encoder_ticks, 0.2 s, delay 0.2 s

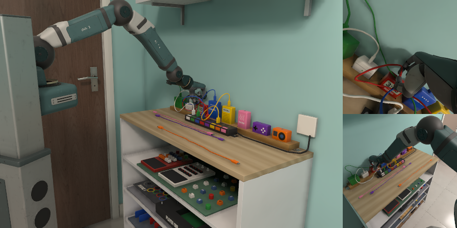R joints 31 58 81 -16 3, 709 -365 80, 31 -15 -94, 79 -51 34, 1, tips 16 35 107, 19 57 109, 7 45 62. Torso joints 712. Base. Camera -671 -816 376, 89 39 -24, 41 -91 1
2397,2712,2971,1864,2078,1,16,35,107,19,57,109,7,45,62,712,0,0,2048

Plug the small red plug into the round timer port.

2400,2713,2968,1871,2078,0,22,62,87,25,32,88,7,45,62,712,0,0,2048
